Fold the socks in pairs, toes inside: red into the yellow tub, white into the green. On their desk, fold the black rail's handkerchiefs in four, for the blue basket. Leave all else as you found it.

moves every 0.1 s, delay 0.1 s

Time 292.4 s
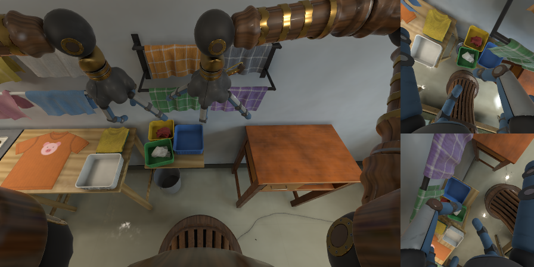C554 R506603354500598522473521406043t500469679i646500657m500531679r354500657e610528338 L435603354499598522530480593044t500532679i646500657m500469679r354500657e343526290 E500554

R493469514507503501500e492502505 L526470514507502500500e513502526
R494474515507503501500e492494502 L524474515506502500500e512507526
R494480515507502501500e492490500 L518481515506501500500e512502520
R495486515507502501500 L514487515507501500500
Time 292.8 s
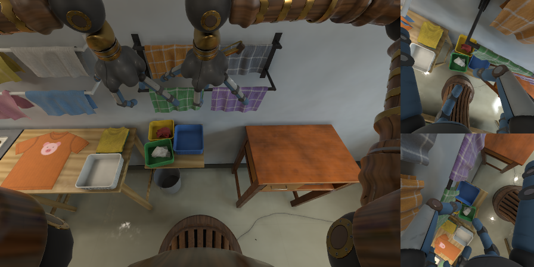C555 R502590361499595531469530410043t500469679i646500657m500531679r354500657e607526338 L446590361499595531532471590044t500532679i646500657m500469679r354500657e349526300 E500555

R496493516507502501500 L511494516507501500500
R497501517507501500500 L508501517507501500500
R497510519507500500500 L506510519507500500500
R498518521508500501500 L504517521508500500500
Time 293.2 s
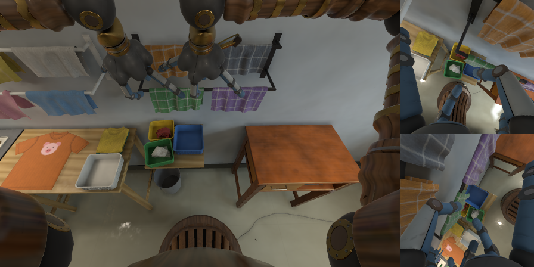C554 R500589369500591541467538414043t500469679i646500657m500531679r354500657e604524339 L450589369500592540534462586044t500532679i646500657m500469679r354500657e352525305 E500555

R499522522508500501500e497511505 L503522522508500500500
R500522520507500500500e498510505 L503522519507500500500
R501514511e499507503 L502514511
L501504502502500500500
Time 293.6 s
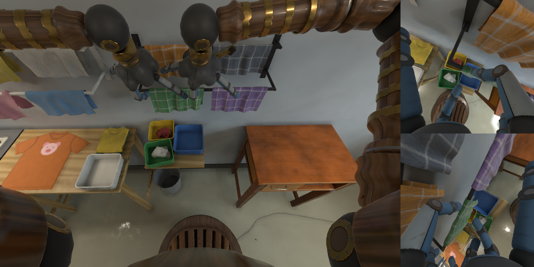C555 R499598379500587549467546418043t500469679i646500657m500531679r354500657e603527340 L451598378499587549533454582044t500532679i646500657m500468679r354500657e354530309 E500554

hold
hold
hold
R501500500
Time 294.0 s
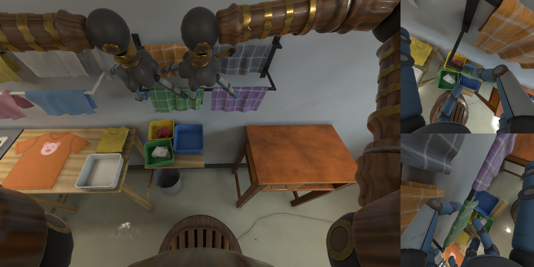C554 R499598379500587550467547418043t500469679i646500657m500531679r354500657e603527341 L451598379499587550533453582044t500532679i646500657m500468679r354500657e354530310 E500555

L502500500
R501500500 L502500500
hold
hold
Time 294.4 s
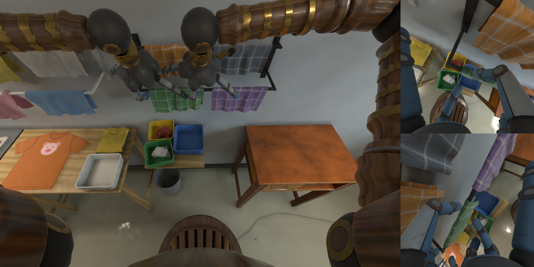C555 R499598379500587550467547418043t500469679i646500657m500531679r354500657e603528341 L451598379499587550533453582044t500532679i646500657m500468679r354500657e354531310 E500554

hold
R501501499 L501500499
R501503501 L501502501
R501504502 L501504502
R501504502 L501504502
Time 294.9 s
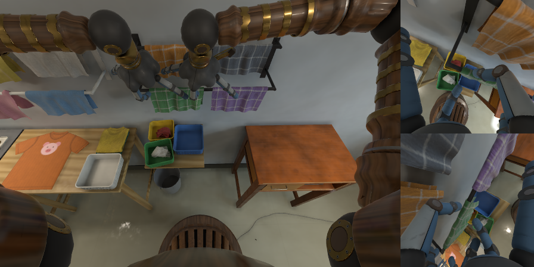C555 R499599380500587550467547418043t500469679i646500657m500531679r354500657e603528341 L451599380499587550533453582044t500532679i646500657m500468679r354500657e354531310 E500555

R501504502 L501504501
R501504501 L501504501
R501504501 L501503501
R501504502 L501503501
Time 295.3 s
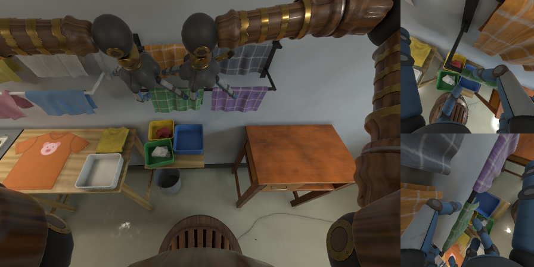C555 R499601381500587550467547418043t500469679i646500657m500531679r354500657e603530342 L451601381499587550533453582044t500532679i646500657m500468679r354500657e354532311 E500554

R501504502 L501503501
R501504502501500501500 L501504501
R501504502 L500504501
R501504501 L500503502
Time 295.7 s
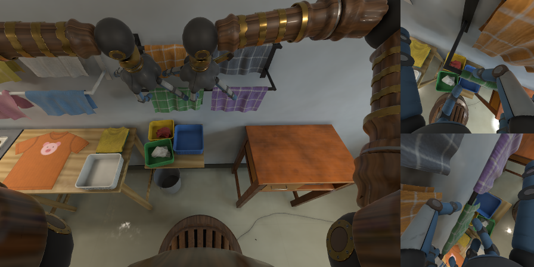C555 R499603383499587550466547418043t500469679i646500657m500531679r354500657e603531342 L451603382499587550533453582044t500532679i646500657m500468679r354500657e354534312 E500554

R501503501 L501503502
R501503502 L501503501
R501504502 L501503501
R501504502 L501504502
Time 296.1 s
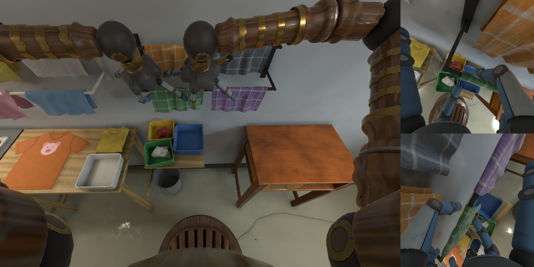C555 R499605384499586550466547418043t500469679i646500657m500531679r354500657e603533342 L451605383499587550533453582044t500532679i646500657m500468679r354500657e354535312 E500554

R501504502 L501504502
R501504501 L501504501
R501504501 L501503501
R501504502 L501503502
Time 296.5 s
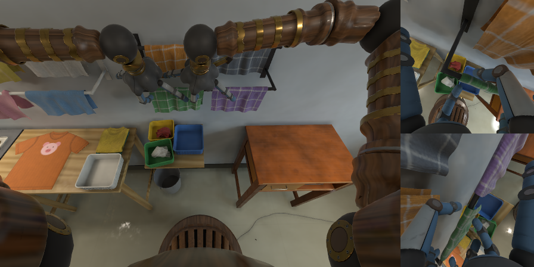C555 R499607385499587550466547418043t500469679i646500657m500531679r354500657e603534343 L451607384499587550533453582044t500532679i646500657m500468679r354500657e354536313 E500554

R501504502 L501503502
R501503501 L501502501
hold
L501500498
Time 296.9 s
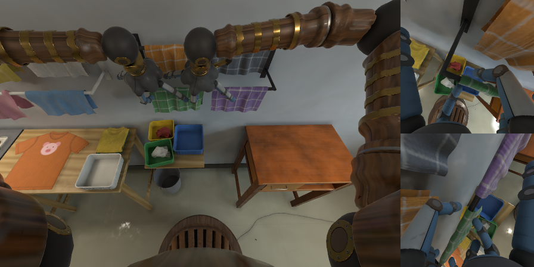C555 R499609387499586550466547418043t500469679i646500657m500531679r354500657e603536343 L451609386499587550533453582044t500532679i646500657m500468679r354500657e354537314 E500554

hold
hold
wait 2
R501498498 L501498498
hold
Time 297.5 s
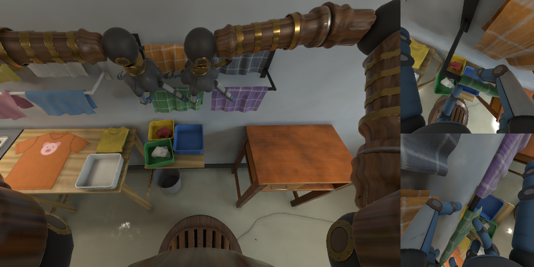C555 R499609387499586550466547418043t500469679i646500657m500531679r354500657e603536343 L451609385499587550533453582044t500532679i646500657m500468679r354500657e354537314 E500554

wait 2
Rt500504500m500497500 Lt500497500m500503500
Rt500505500m500495500 Lt500495500m500505500
Rt500505500m500495500 Lt500495500
Rt500505500m500495500 Lt500495500m500505500
